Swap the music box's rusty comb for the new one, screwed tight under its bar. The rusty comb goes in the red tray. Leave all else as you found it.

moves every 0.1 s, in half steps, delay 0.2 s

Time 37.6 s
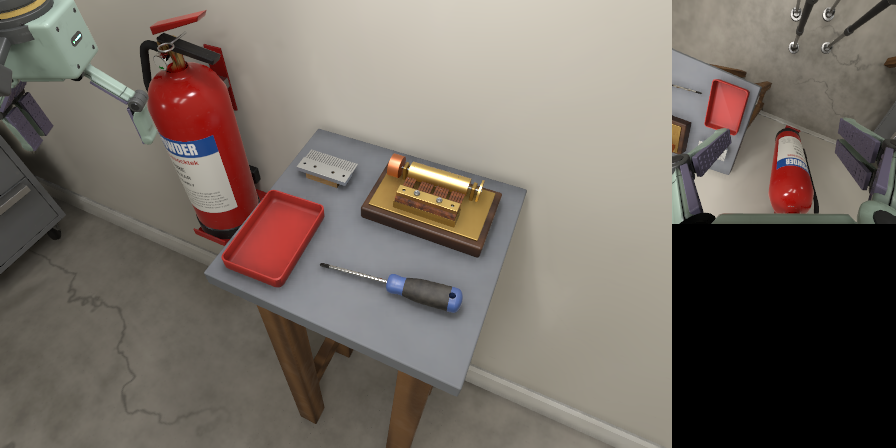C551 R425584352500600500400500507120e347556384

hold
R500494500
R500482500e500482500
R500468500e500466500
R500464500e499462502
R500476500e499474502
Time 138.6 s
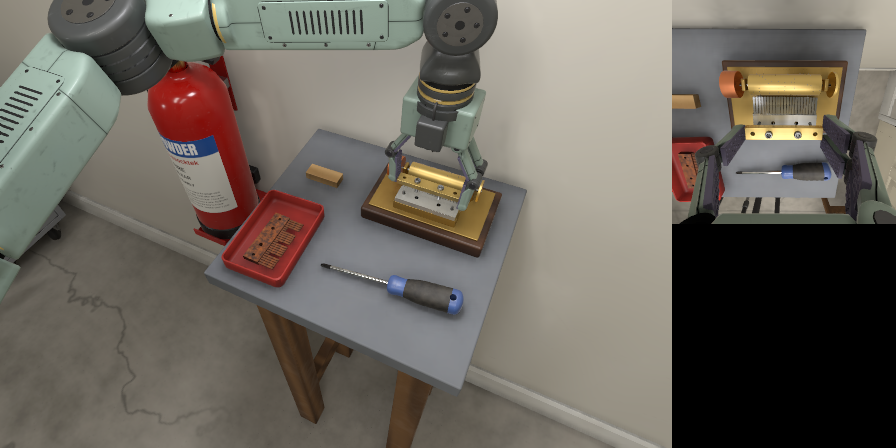C551 R525618362500600500589500455091e435563368

R502510501
R502522501
R500526500
R500522500
R499516502
R500514500
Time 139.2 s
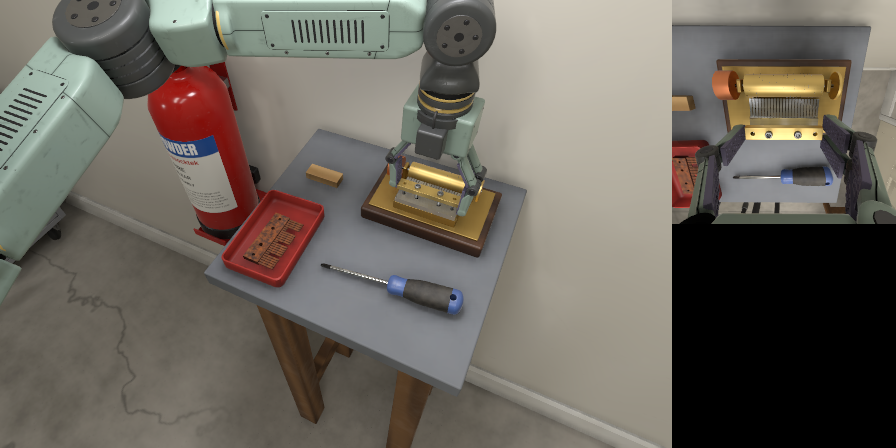C551 R525622362500600500589500455091e435565369

R500510500
hold
hold
hold
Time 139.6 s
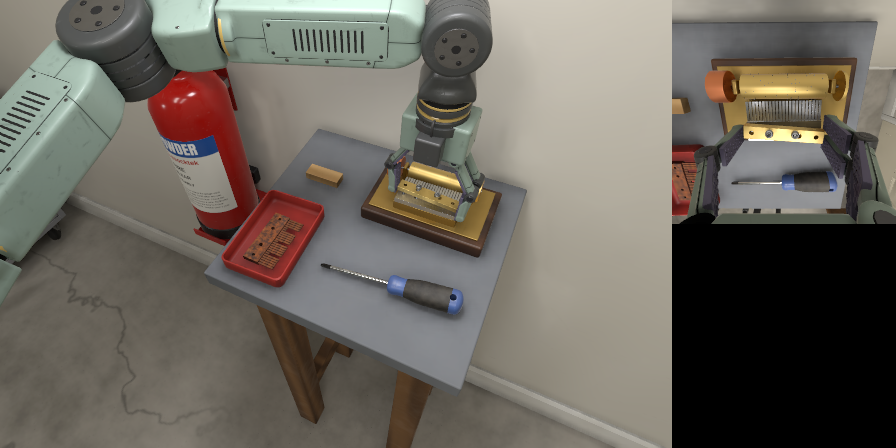C551 R525624362500600500589500454093e435566369

R500500500500498500500
hold
hold
hold
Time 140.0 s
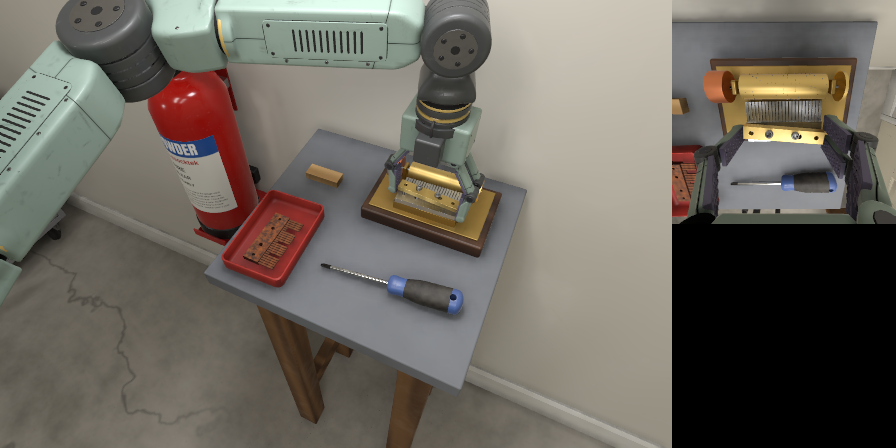C551 R525624362500600500589500454093e435566369

hold
hold
hold
hold
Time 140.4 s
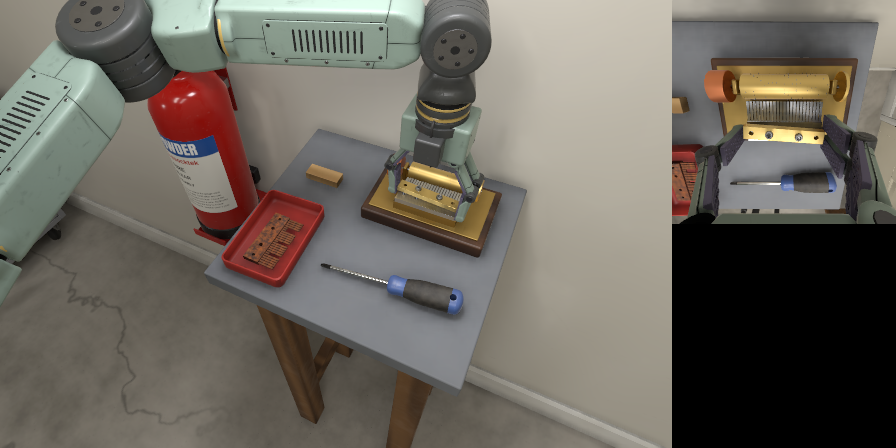C551 R525624362500600500589500455092e435566369

R499498502
hold
R498496499
R499498497
R502498496
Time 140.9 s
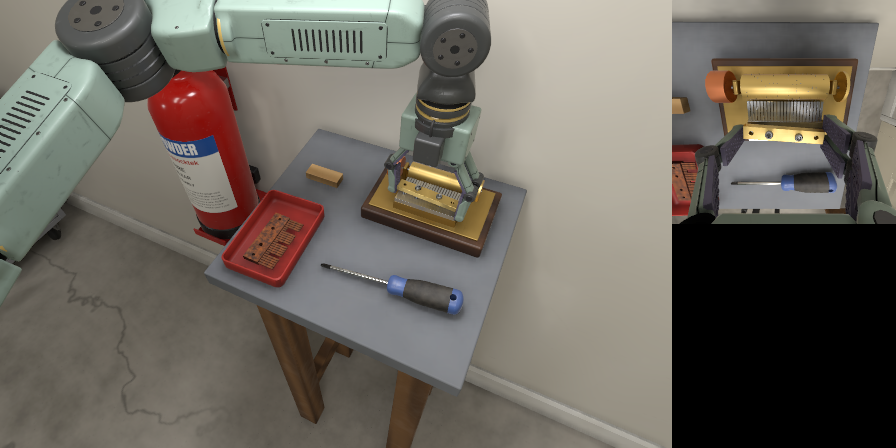C551 R525624362500600500589500455092e435565369

R503500499
R504500502
R501500503
R499500502
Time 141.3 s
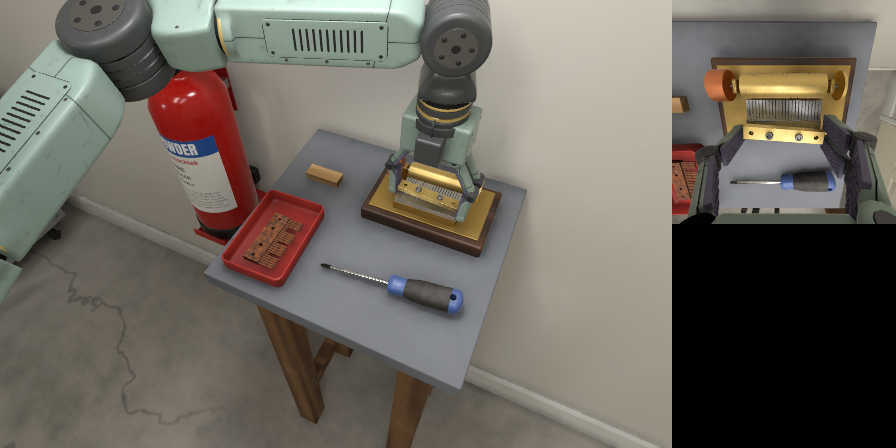C551 R525624362500600500589500455092e435565369

hold
hold
R498500499
R498502499
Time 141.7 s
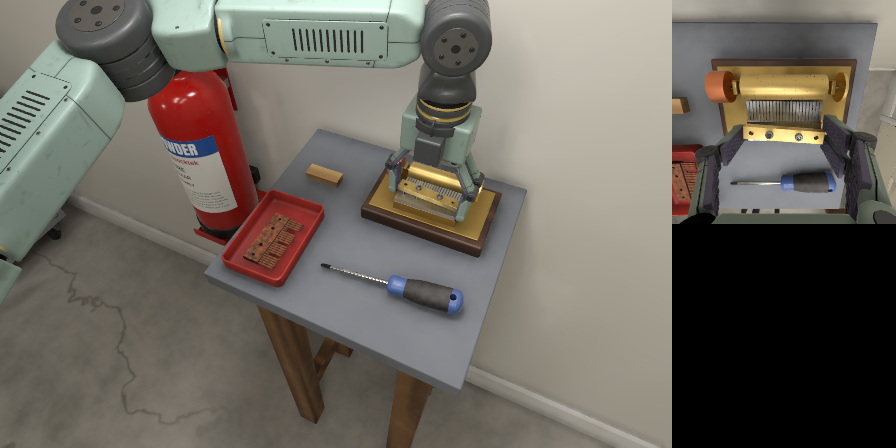C551 R525624362500600500589500455092e435566369

R500502500
hold
hold
hold
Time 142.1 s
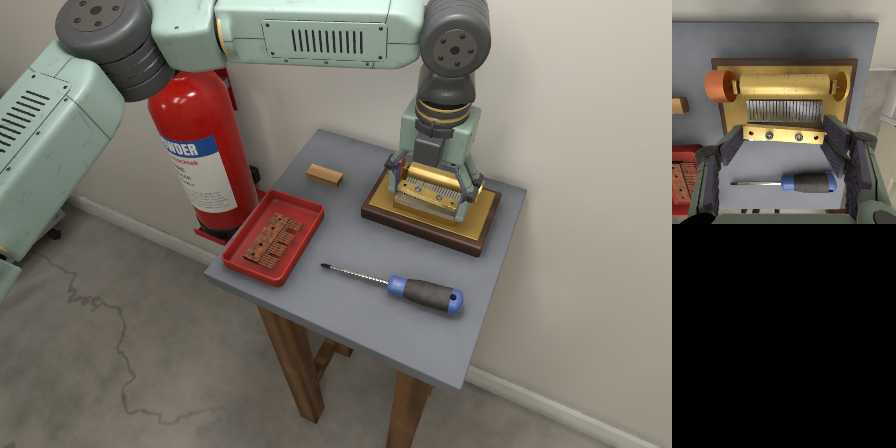C551 R525624362500600500589500455092e435566369

R500502500500500500516
hold
hold
hold
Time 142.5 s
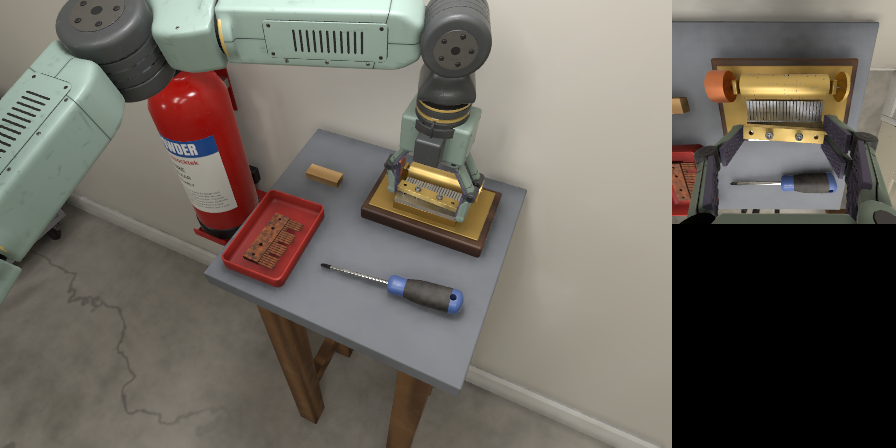C551 R525624362500600500589500455095e435566369

hold
hold
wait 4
R502498501492502503500
R502496501486504507500
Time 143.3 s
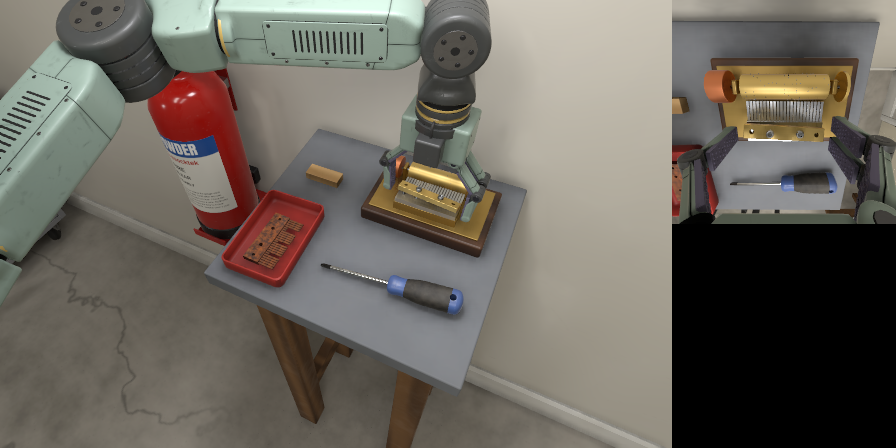C551 R525624362500600500589500455108e435566369

R502496501480506510500
R502496501479508512500
R501498503480506510500
R501498503485504508500
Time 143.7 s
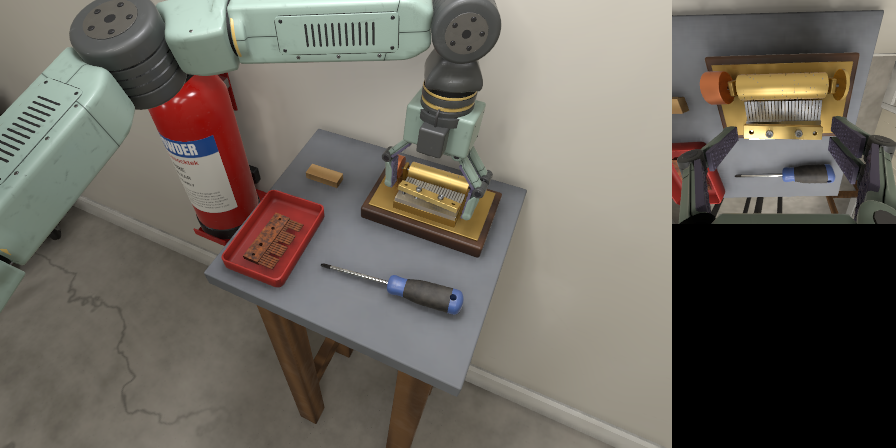C551 R525623363493599487587500451108e439569368

hold
hold
R500502500500500500500
R500500500500500500460
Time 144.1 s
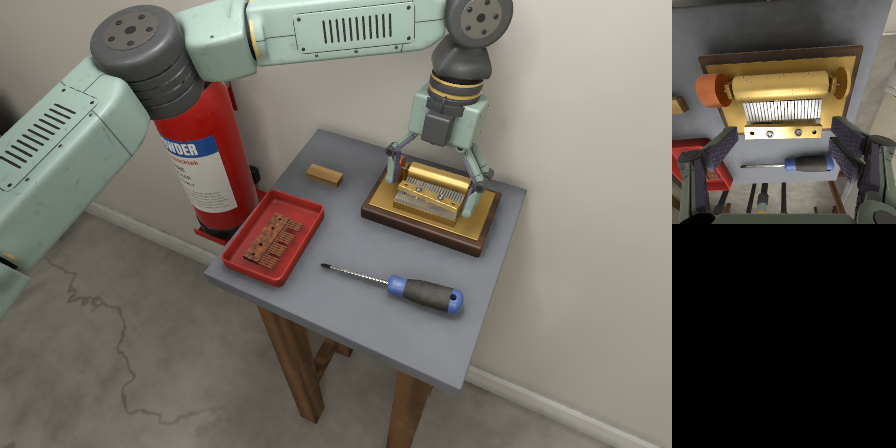C551 R525623363489597480586499449108e442570366

R500500500500500500460
R500500500500500500460
R500500500500500500460
R500500500500500500460
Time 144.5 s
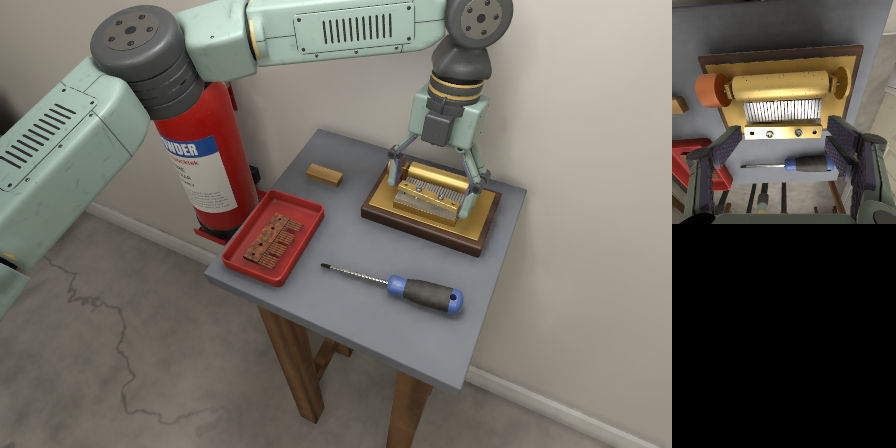C551 R525623363489597480586499449097e442570366

R500500500500500500490
R500500500500500500490
R500500500500500500490
hold
hold
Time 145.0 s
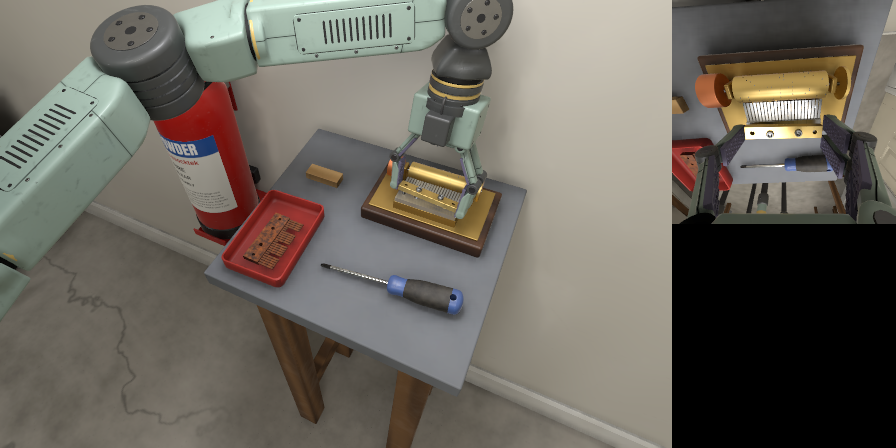C551 R525623363489597480586499449091e442570366

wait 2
R500500500503498499500
R500500500508498497500
R498498499512496493500
R498498499515496492500
R499498497516494490500
R499498497516494490500
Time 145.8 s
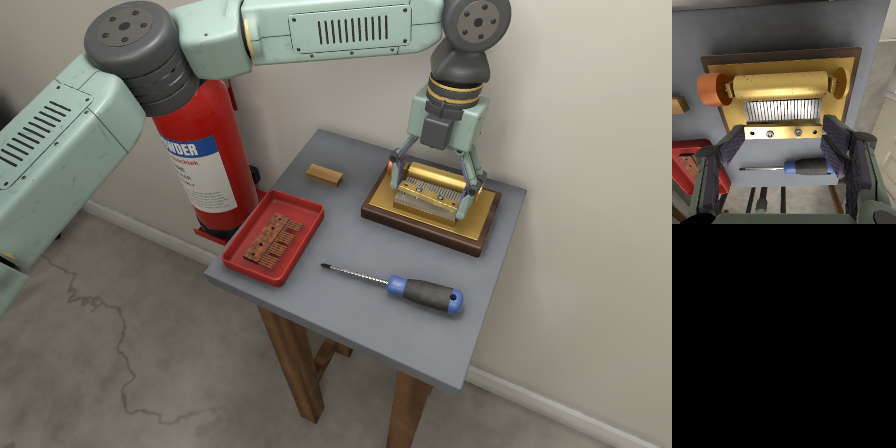C551 R525623362492599485587500450091e440569367

R498498499515496492500
R498498499512496494500
R500498500506498496500
hold
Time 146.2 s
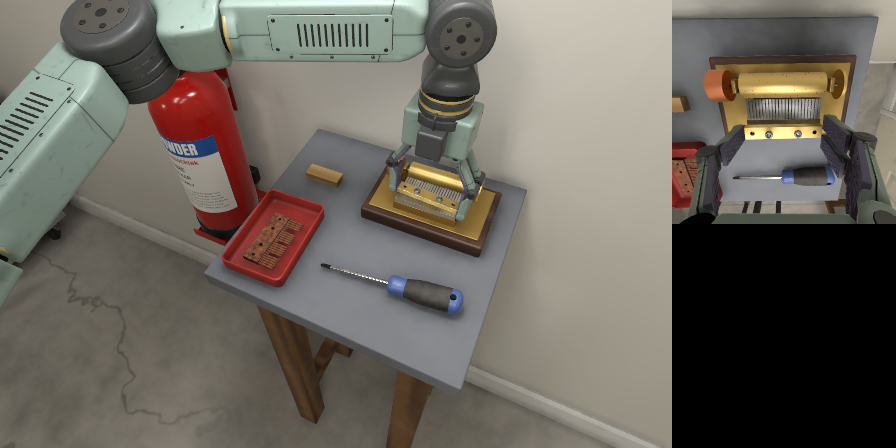C551 R525623362499600498589500454092e435565369

hold
hold
R500500500
R500500500499500497500
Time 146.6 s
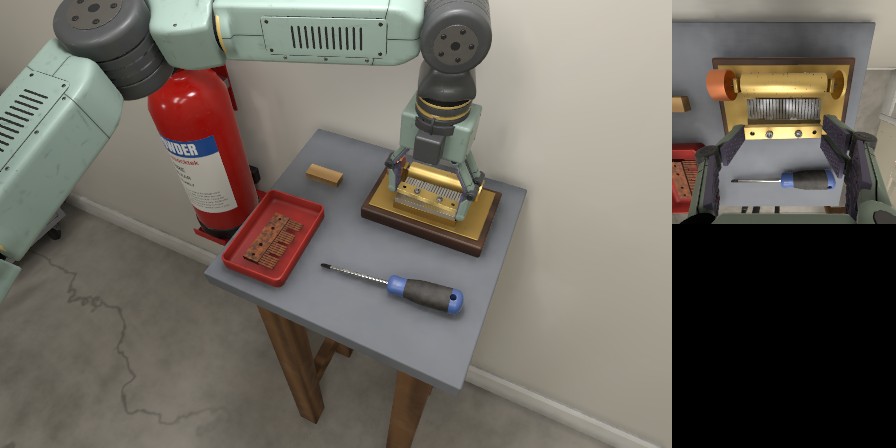C551 R525623362500600500589500454092e435565369

R500502500498500495500
hold
R499504502499500497500
R499504502499500497500
R499506502
